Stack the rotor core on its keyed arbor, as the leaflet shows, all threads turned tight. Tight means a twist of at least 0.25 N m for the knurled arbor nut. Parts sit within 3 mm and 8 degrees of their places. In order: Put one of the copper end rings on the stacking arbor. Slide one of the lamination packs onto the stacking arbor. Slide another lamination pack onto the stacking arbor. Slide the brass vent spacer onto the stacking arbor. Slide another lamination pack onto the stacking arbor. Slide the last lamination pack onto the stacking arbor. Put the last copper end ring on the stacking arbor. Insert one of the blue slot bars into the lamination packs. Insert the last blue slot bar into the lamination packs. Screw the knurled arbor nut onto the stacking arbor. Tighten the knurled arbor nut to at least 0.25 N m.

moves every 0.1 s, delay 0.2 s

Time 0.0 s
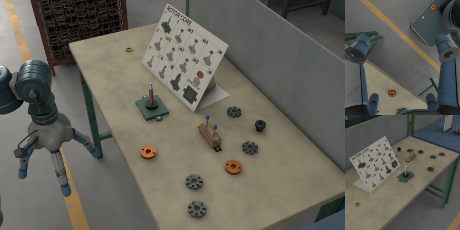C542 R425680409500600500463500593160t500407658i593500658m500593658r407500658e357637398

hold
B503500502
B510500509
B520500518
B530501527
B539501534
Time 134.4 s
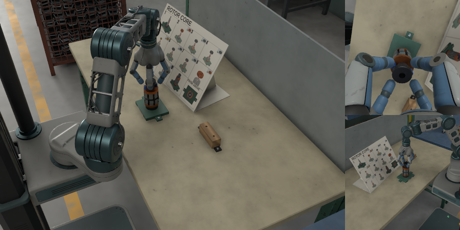C542 R477714541500600501599500512051t500465657i535500658m500535657r465500657e457634473

R500500500500443500500
R500500500500444500500
R500499500500444499500e499500500
R500500500500444499500
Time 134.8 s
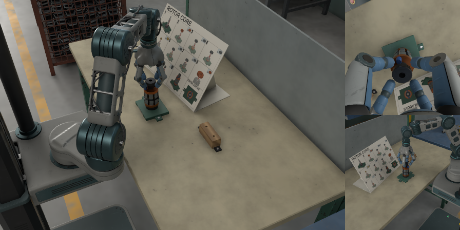C542 R477714541500600500556500583051t500465657i535500658m500535657r465500657e457633473

R500500499499444500500
R500500500499444500500
R500500500500444500500
R499499500500444499500
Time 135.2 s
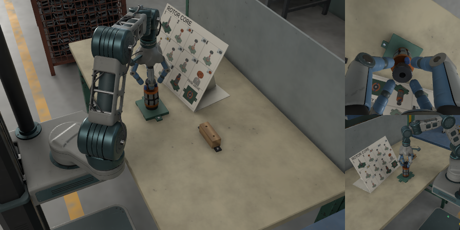C542 R477714541500600500477500597051t500465657i535500658m500535657r465500657e458632473

R500499500500444499500e499500500
R500500500500444500500
R500500500500444500500
R500500500500444499500
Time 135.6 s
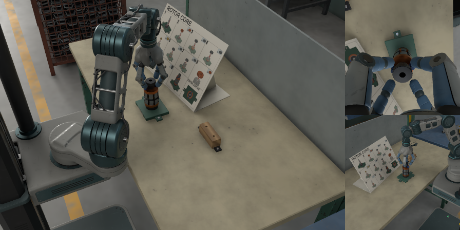C542 R477713541500600500412500548051t500465657i535500658m500535657r465500657e458631473

R500500501500445499500
R500500500500453500500
R500500500500463500500
R500500500500479500500
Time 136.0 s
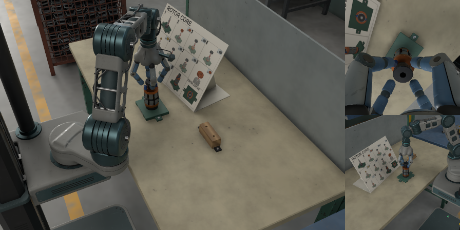C542 R477714541500600500406500467051t500465657i535500658m500535657r465500657e458630473

hold
hold
hold
R500500499500501500500t500510500i495500500m500490500r510500500e498504499
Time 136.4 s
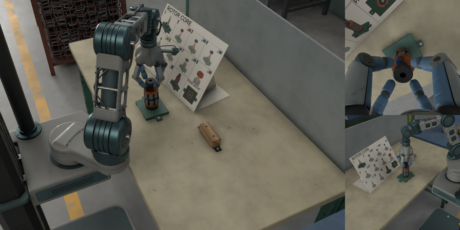C542 R477714541500600500423500437051t500465657i535500658m500535657r465500657e459630474

R500500499500503500500
R500500499500504500500t500505500i494500500m500495500r505500500
R500500501500505500500i494500500m500496500r504500500
R500500500500512500500i495500500m500500499r499500500
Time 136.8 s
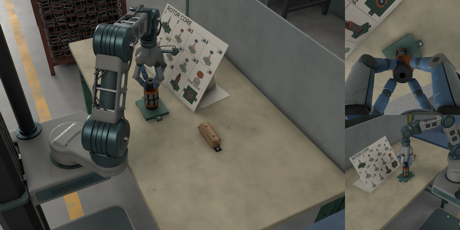C542 R477714541500600500421500438038t500472657i532500658m500529657r471500657e458631473

R501500500500521500500t500506498i492500497m500491497r509500497
R501500500500536500500t500516493i479500489m500477489r523500489
R500500500500550500500t500520490i473500485m500470484r530500484
R500499500500556500500t500520490i472500484m500469483r530500483
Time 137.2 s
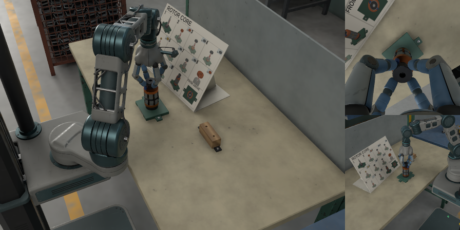C542 R477714541500600500411500453037t500472657i528500658m500528657r472500658e458631473

R500499500500557500500t500520490i471500483m500468481r531500482
R500499500500557500500t500521489i470500482m500467480r532500481e498504500
R500499500500557500500
R500499500500557500500
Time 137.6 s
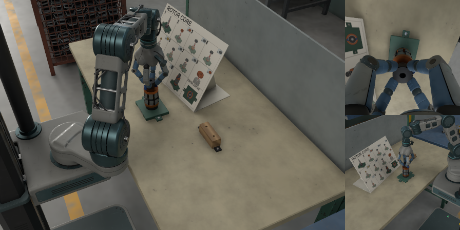C542 R477714541500600500404500530032t500475656i526500657m500526657r474500657e458631473

R500499500500557500500i469500482m500466480r533500480
R500499500500557500500
R500499500500556500500e498504500
R500499500500556501500
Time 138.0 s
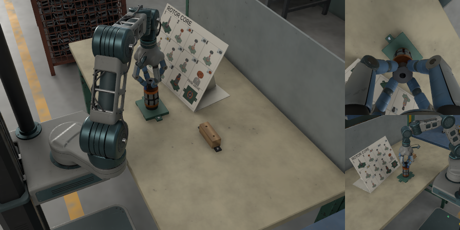C542 R477714541500600500450500586032t500475656i526500656m500526657r475500657e458632473

R500499500501557500500
R501499500500557500500
R500498500500557500500
R501499501501557500500e498504499
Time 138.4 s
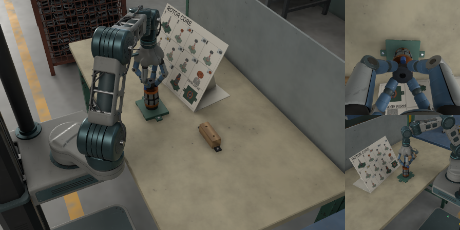C542 R477714541500600500541500591032t500475656i526500656m500526657r475500657e457633473

R501499500501557500500
R501498500501557500500
R501499501500556501500t500522489i468500481m500465479r534500479
R501498500501551500500
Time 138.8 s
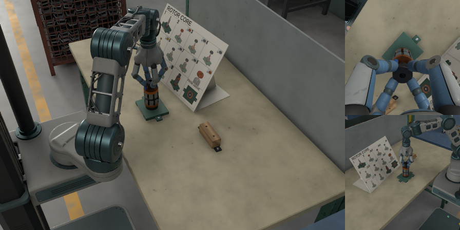C542 R477714541501600500596499530032t500475656i526500656m500526657r475500657e457634473

R501498500501545500500e497505499
R501498500501539500500
R501499500500533500500
R501499500500527500500
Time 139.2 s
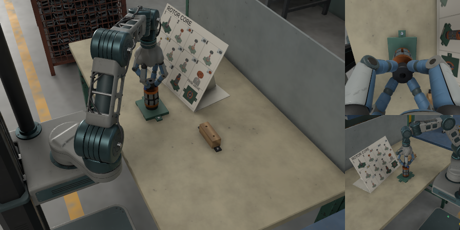C542 R477714541500600500590500457032t500475656i526500656m500526657r474500657e456635473

R501498500500521500500
R501498500501513500500
hold
Rt500521490i469500482m499466480r534500480
